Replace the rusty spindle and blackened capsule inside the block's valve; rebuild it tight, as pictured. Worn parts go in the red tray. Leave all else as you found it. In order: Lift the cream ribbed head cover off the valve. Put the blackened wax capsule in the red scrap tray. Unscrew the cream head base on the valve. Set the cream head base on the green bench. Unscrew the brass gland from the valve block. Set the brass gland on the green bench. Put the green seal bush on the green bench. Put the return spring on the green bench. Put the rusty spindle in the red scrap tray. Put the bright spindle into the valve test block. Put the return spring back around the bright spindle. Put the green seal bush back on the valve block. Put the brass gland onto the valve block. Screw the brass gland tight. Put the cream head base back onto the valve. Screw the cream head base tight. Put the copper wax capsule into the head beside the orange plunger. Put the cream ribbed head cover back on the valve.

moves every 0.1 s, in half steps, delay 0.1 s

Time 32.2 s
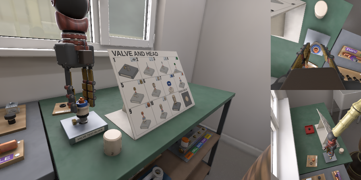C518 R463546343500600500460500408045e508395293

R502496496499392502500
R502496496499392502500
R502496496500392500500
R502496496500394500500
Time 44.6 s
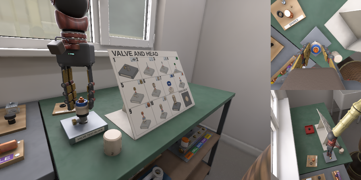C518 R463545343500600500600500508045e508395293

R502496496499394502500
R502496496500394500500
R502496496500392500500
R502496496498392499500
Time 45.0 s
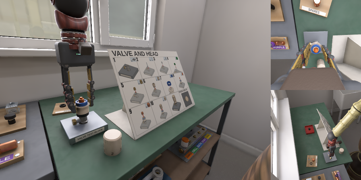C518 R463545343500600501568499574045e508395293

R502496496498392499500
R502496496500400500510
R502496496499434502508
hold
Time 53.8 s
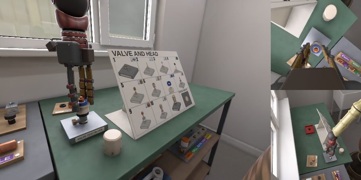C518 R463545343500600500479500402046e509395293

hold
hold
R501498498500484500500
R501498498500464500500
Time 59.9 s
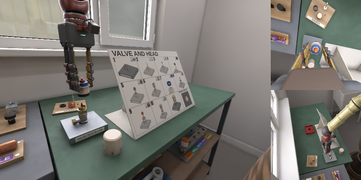C518 R460533357501600499562500578045e510393296

R521520605502600501500
R523536600503600499500
R522558584503600499500
R519574567503598499500
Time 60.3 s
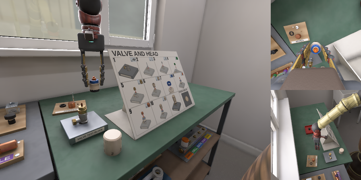C518 R463537379500600499598500520045e510404310

R514584540504582500500
R508580521504560500500
R502560505504532502500
R501534498502512501511
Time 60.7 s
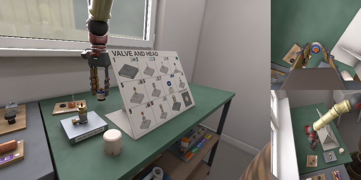C518 R466554390501600499593499463045e509418320

R502512496
hold
hold
hold
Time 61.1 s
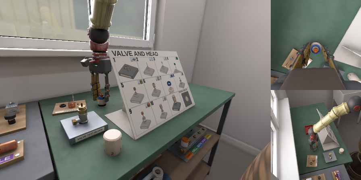C518 R466559390500600500590500457046e508421321

R499498497
hold
hold
hold
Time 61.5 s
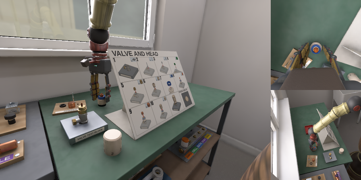C518 R466559390500600500591500458056e508421321

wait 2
R502480496
R502462496
R501436498
R501426494500502500486
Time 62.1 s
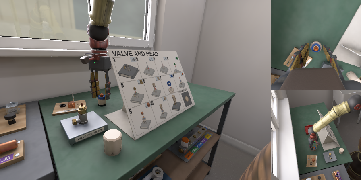C518 R466555390500600500591500458056e508419320

R497428483500516500500
R490440466500534500500
R482454440498558499500
R478464416498574499500
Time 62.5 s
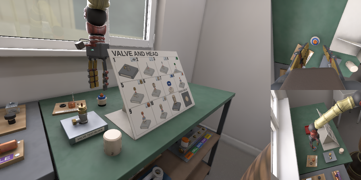C518 R464542386500600501583501444055e510410315

R479474399500582500500
R484480395500584500500
R493486395500584500500
R499492395498584499500
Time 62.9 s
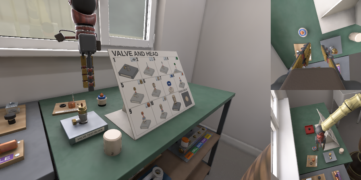C518 R461537366500600501539501408042e509400304

R506494399497584501500
R509496407497582501500
R512496428500568500500
R510496452500550500500
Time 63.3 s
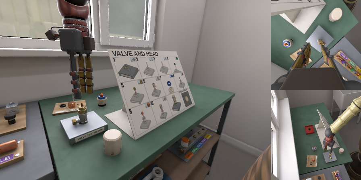C518 R462537347500600500483500402042e510392293

R505498476498528499500
R502498492
hold
hold
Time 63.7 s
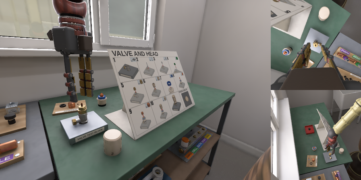C518 R463537342500600500466500406042e511390290

hold
hold
hold
hold
R502512496
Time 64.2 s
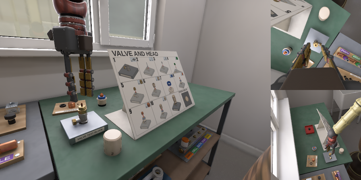C518 R463537342500600500466500406042e511390290

R502526496
R502538496
R500538500
R501534498
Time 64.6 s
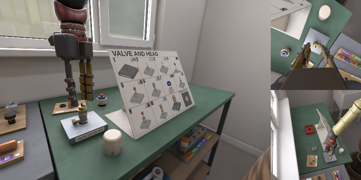C518 R463542342500600500466500406042e509393292

R501524498502500501468
R504514497
R504508497
hold
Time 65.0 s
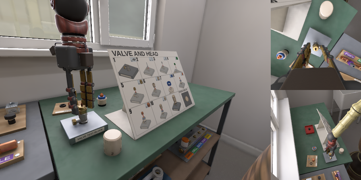C518 R463548342500600500466500406042e507396294

hold
hold
hold
hold
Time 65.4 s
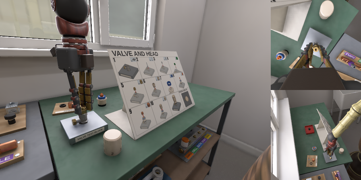C518 R463549342500600500466500406023e507397294

hold
hold
R499496497500484500500
R499496497500464500500
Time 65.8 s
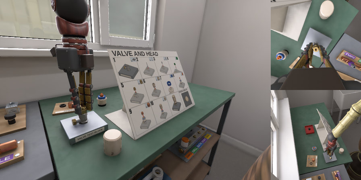C518 R463549342500600500466500406023e507397294

R499496497499432502500
R499496497499406502500
R499496497500392500500
R499496497500390500500
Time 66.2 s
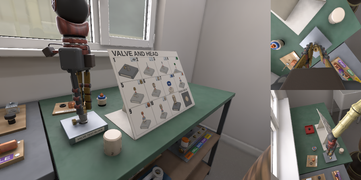C518 R463549343500600500507500400023e507397294

R500496496499390502500
R500496496499390502500
R500496496500388500500
R500496496500388500500
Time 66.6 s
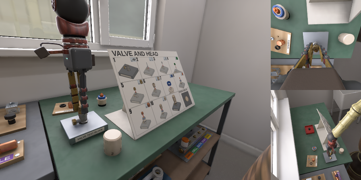C518 R463549343500600500575500433023e507397294

R500496496500390500500
R502496496498390499500
R502496496498390499500
R502494496500390500500
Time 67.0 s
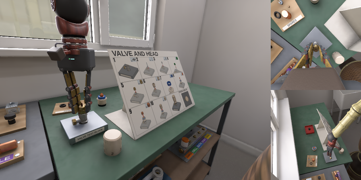C518 R463549343500600501600500495023e507397294

R502494496500390500500
R502494496498390499500
R502494496500390500500
R502494496500390500500
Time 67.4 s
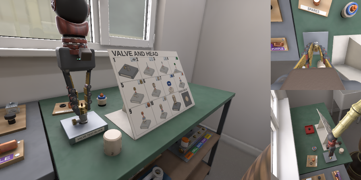C518 R463548343500600500568500573023e507397294

R502494496500390500500
R502494496500396500510
R502494496500432500500
R502494496500472500500
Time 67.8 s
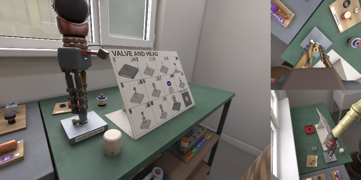C518 R462548343500600500499500600023e507397294

hold
hold
hold
R501498498
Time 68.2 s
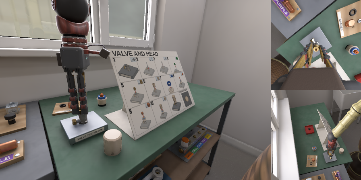C518 R463548342500600500487500599030e508396294

hold
R501498498500506500500
R501496498500542500500
R503496499500582500500
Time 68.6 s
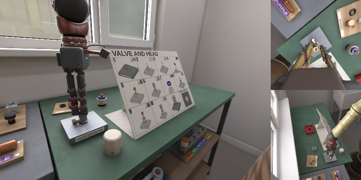C518 R463548342500600500488500599033e507397294

R503496499500606500500
R501498498500610500500
R501498498500612500500
R501496498500610500500
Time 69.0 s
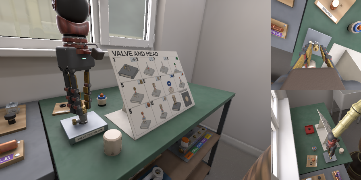C518 R463548343500600500551500586033e508397294

R502496496500610500500
R502496496500610500500
R502498496500612500500
R501496498500610500500
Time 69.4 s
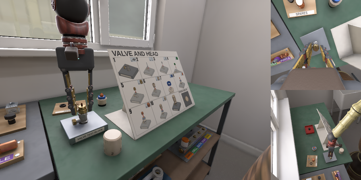C518 R463548342500600500594500535033e507397294

R501496498500610500500
R501496498500610500500
R501496498500610500500
R501498498500610500500
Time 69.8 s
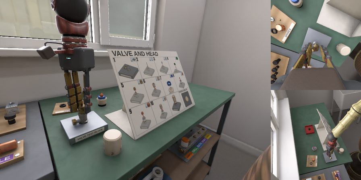C518 R463548342500600500587500451033e507397294

R501496498500612500500
R501496498500604500477
R501496498500572500500
R501498498500536500500
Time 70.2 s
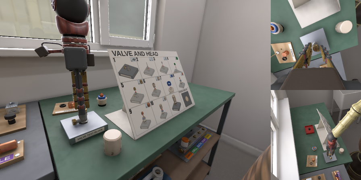C518 R463548342500600500529500404033e507397294

R501498498502512501500
R501496498
Re486498511
hold
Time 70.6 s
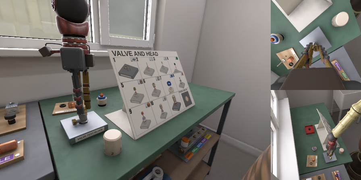C518 R463548343500600500513500401023e508397294

hold
R502496496500500500500
hold
hold
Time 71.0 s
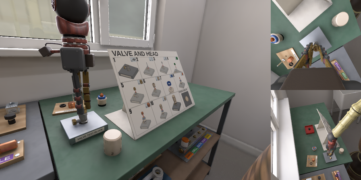C518 R463548343500600500513500401023e507396294

R502496496500484500500
R502496496500464500500
R502496496500434500500
R502496496500410500500
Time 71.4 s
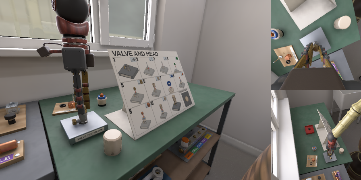C518 R463548343500600500529500404023e507396294

R502494496500396500500
R502494496500394500500
R502494496500394500500
R501494498500394500500
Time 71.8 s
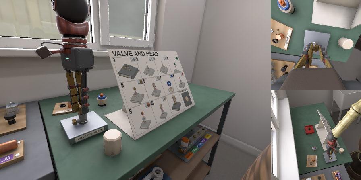C518 R463548343500600500585500447023e507396294

R501494498500392500500
R501494498500392500500
R501494498500392500500
R501494498500394500500
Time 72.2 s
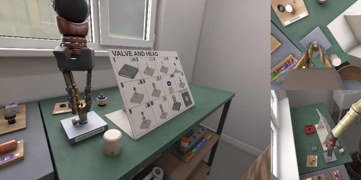C518 R463548343500600500598500519023e507396294

R501494498500394500500
R501494498500392500500
R501494498500392500500
R501494498500392500500
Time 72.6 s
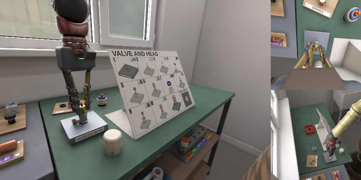C518 R463548343500600500566500575023e507396294

R501494498500394500500
R501494498500400500510
R501494498500434500500
hold
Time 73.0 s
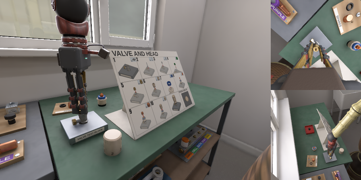C518 R463548343500600500492500600023e507396294

hold
R502496496500500500500
R502498496
R502498496500508500500
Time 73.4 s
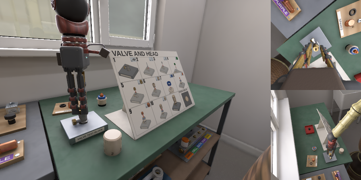C518 R463548343500600500487500599033e507396294

R501496498500544500500
R501496498500582500500
R501496498500604500500
R501498498500610500500
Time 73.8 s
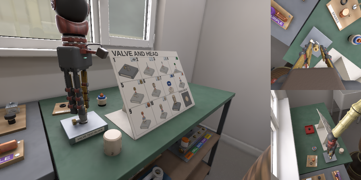C518 R463548342500600500524500597033e507396294

R501498498500612500500
R501496498500612500500
R502496496500610500500
R502496496500610500500
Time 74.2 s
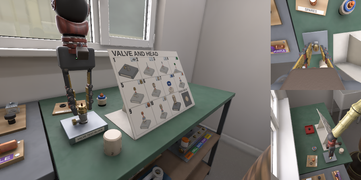C518 R462548343500600500585500552033e507396294

R502498496500610500500
R501496498500610500500
R503496499500610500500
R503496499500610500500
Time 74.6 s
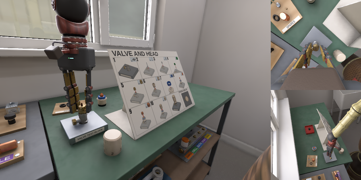C518 R463548342500600500597500478033e507396294

R501496498501610498500
R501496498501610498500
R499496497500610500500
R501498498502604501477
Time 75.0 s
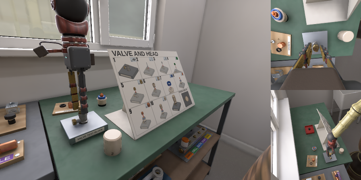C518 R463548343500600500554500416033e507396294

R501498498502574501500
R502496496500538500500
hold
R501496498
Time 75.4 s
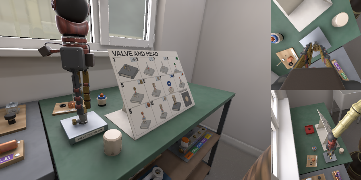C518 R463548342500600500514500401027e507396294

hold
hold
hold
hold
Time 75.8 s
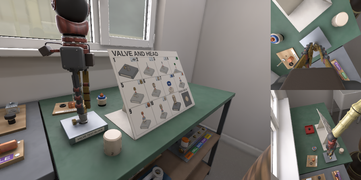C518 R463548343500600500513500401023e507396294

R502498496500484500500
R502498496500464500500
R502498496500434500500
R502498496500410500500
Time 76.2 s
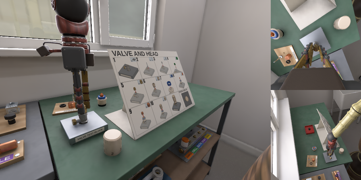C518 R463548343500600500529500404023e507396294

R502498496500396500500
R501498498500394500500
R501498498500394500500
R501498498500394500500
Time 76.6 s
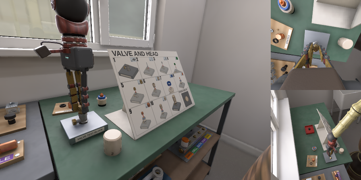C518 R463548343500600500579500439023e507396294

R501498498500392500500
R501498498500392500500
R501498498500394500500
R501498498500394500500
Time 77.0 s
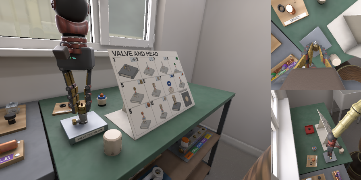C518 R463548342500600500598500519023e507396294

R501498498500392500500
R501498498500392500500
R501498498500394500500
R501498498500394500500
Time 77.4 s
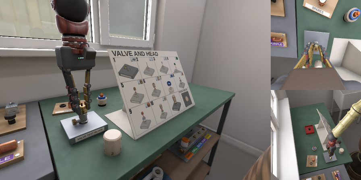C518 R463548343500600500559500581023e507396294

R501498498500392500500
R501498498500400500510
R501498498500434500500
hold
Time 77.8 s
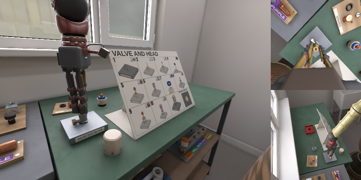C518 R463548343500600500492500600023e507396294

hold
R501494498500500500500
R501494498
R501496498500508500500
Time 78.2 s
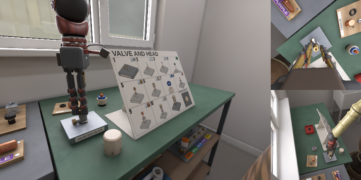C518 R463548342500600500487500599033e507396294

R501496498500544500500
R501496498500582500500
R501496498500606500500
R501498498500610500500
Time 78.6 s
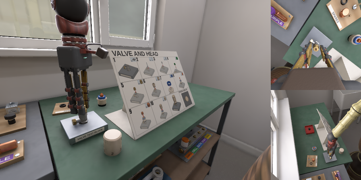C518 R463548342500600500524500597033e507396294

R501496498500610500500
R501496498500610500500
R501496498500610500500
R501498498500610500500
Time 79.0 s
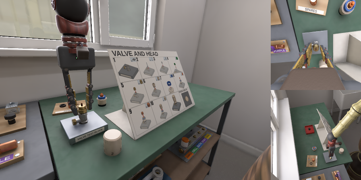C518 R463548342500600500585500552033e507396294

R501496498500610500500
R501496498500612500500
R501496498501612498500
R502498496501610498500
